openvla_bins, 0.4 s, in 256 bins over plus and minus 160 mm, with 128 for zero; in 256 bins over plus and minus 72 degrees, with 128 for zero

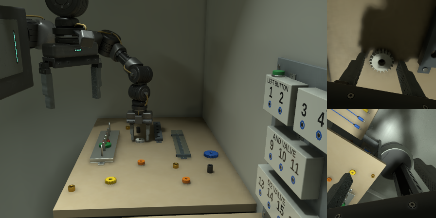R -198 -25 689, -1 96 27, -64 20 -74, 110. L -106 128 1392, 0 96 27, 100 1 -4, 57. Base. Camera 517, 0 -96 -27

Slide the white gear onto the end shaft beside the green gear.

128 128 128 128 128 128 255 128 131 128 129 128 128 132 128 128 128
